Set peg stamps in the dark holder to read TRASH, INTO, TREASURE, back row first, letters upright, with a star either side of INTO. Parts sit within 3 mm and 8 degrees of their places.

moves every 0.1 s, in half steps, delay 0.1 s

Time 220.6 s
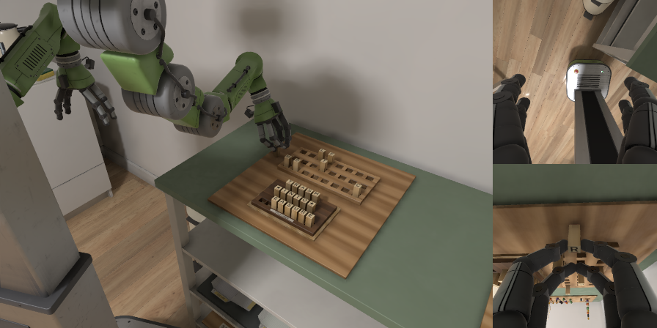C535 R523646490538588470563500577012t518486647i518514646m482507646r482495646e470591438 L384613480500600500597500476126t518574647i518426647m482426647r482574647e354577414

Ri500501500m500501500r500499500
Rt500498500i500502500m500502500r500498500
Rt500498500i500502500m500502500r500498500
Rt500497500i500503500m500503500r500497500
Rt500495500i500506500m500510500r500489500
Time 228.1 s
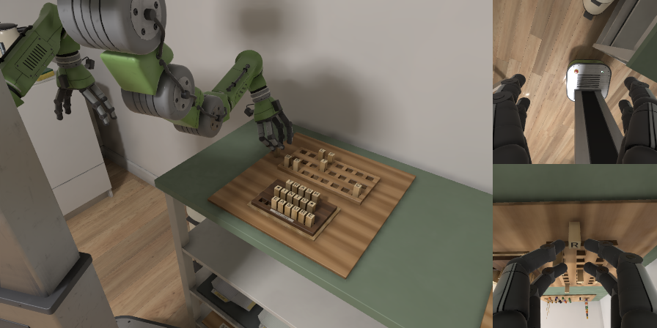C535 R523643490538588470562500578024t518480647i518520647m482520647r482481646e470591438 L384613481500600500597500476126t518574647i518426647m482426647r482574647e354577414

R498458496
R499476498
hold
hold
hold
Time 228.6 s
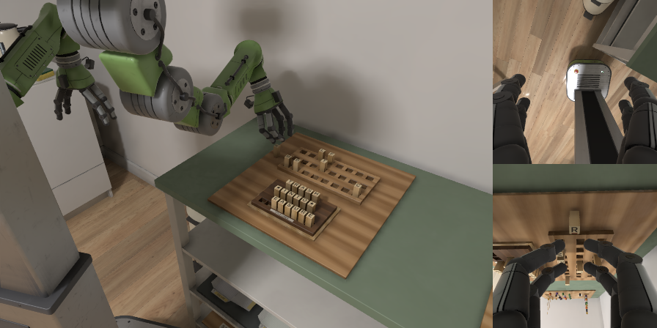C535 R523638490538588470562500578024t518480647i518520647m482520647r482480646e470590438 L383613480500600500597500476126t518574647i518426647m482426647r482574647e354577414

R498504496
R498506496500502500500
R498504496
hold
hold
R499508498500502500500
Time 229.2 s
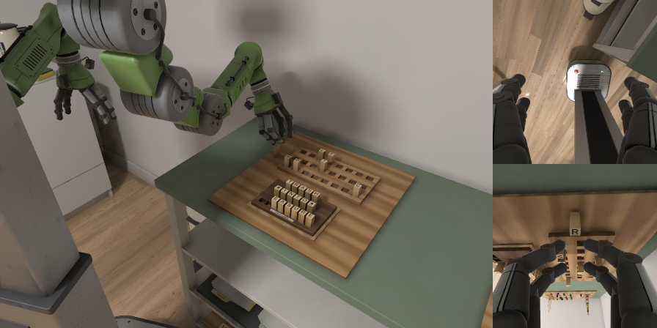C535 R523639490537587469563500578024t518480647i518520647m482520647r482480646e470590438 L384613480500600500597500476126t518574647i518426647m482426647r482574647e354577414

R500518500500504500500
R500524500500504500500
R499524498
R499522498
R499518498
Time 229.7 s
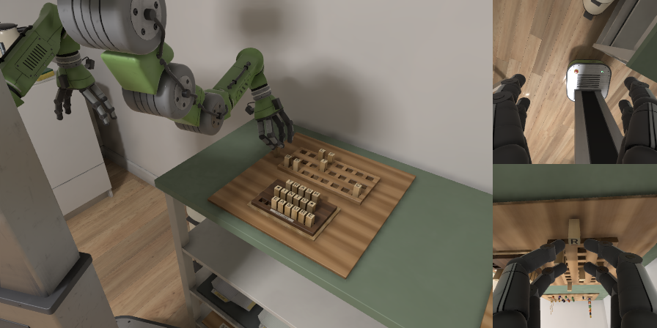C535 R524644490537587468565500576024t518480647i518520647m482520647r482480646e470590439 L384613481500600500597500476126t518574647i518426647m482426647r482574647e354577414

R497510499
hold
hold
hold
Rt500506500i500494500m500494500r500504500
hold
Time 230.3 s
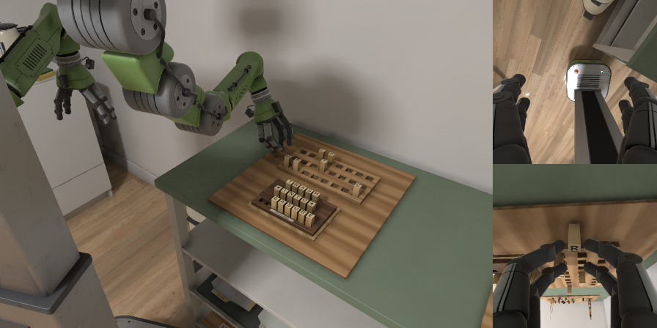C535 R523646490537587468565500576024t518480647i518520647m482520647r482480646e470591439 L384613480500600500597500476126t518574647i518426647m482426647r482574647e354577414

Rt500506500i500494500m500494500r500504501
Rt500506500i500494500m500494500r500504501
Rt500501500i500499500m500494500r500505500
Ri500499499m500494499r500506499
Rm500494500r500506500
